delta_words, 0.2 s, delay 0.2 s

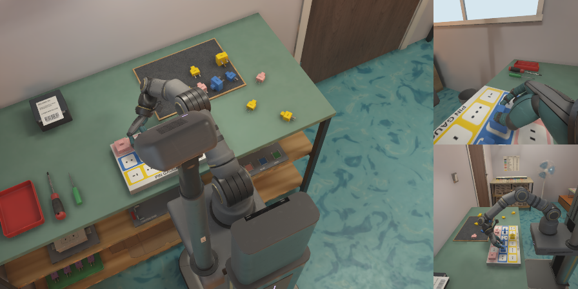R -296 1345 808, 29 73 -62, -90 -1 -44, 5, tips 14 27 104, 17 55 105, 5 34 54. Base. Camera 1415, -2 85 52, 100 3 0

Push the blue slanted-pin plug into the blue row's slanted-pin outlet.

R right 3 up 14 away 1 cw 1 tipright 1 open 4t501497499i501503500m500500500 B500500500
